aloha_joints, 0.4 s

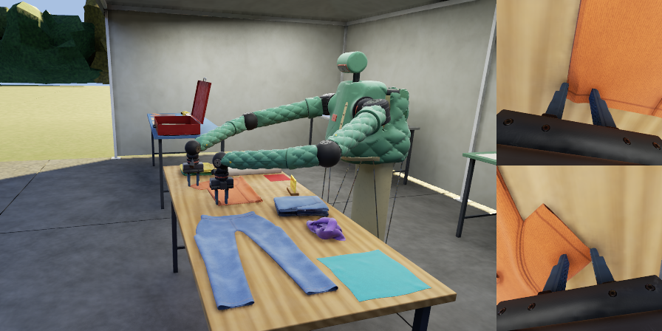R joints 78 16 -91 53 -97 78 -52, 1008 -81 14, 0 0 -100, 100 0 0, 36. L joints 73 36 -85 76 77 -82 -49, 918 235 14, -1 0 -100, -100 0 1, 36. Torso joints 677. Base. Camera 1311 1872 644, -30 -92 -25, -95 30 3
[1.269, 0.621, -1.482, 1.326, 1.352, -1.424, -0.863, 0.32, 1.356, 0.276, -1.597, 0.925, -1.690, 1.369, -0.910, 0.33, 0.677, 0.000, 0.000, 0.000]

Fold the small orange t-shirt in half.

[1.265, 0.627, -1.482, 1.336, 1.344, -1.414, -0.857, 0.29, 1.354, 0.278, -1.598, 0.929, -1.692, 1.368, -0.908, 0.26, 0.677, 0.000, 0.000, 0.000]
